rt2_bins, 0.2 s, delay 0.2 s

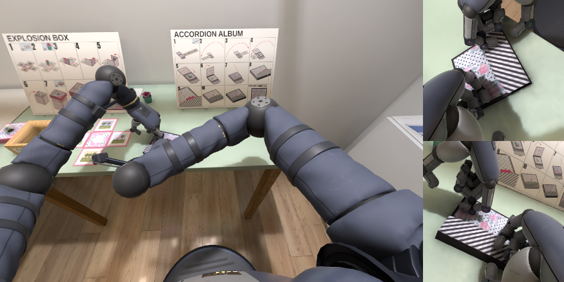R 460 91 8, 31 3 -95, 85 -46 26, 10, tips 17 29 106, 18 65 108, 6 43 74, -10 40 66, -21 39 60. L 561 154 16, 11 27 -96, 33 90 29, 27, tips 17 -18 106, 16 -76 107, 6 -44 74, -10 -40 66, -21 -39 60. Head -10 50. Camera 124 -13 469, 64 -11 -76, -17 -99 0

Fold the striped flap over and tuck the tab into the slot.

0 128 128 128 128 128 128 227 128 128 128 128 128 128 128 128 128 128 128 128 128 128 128 128 128 131 128 128 128 172 128 128 128 128 128 128 128 128 128 128 128 128 128 128 128 128 128
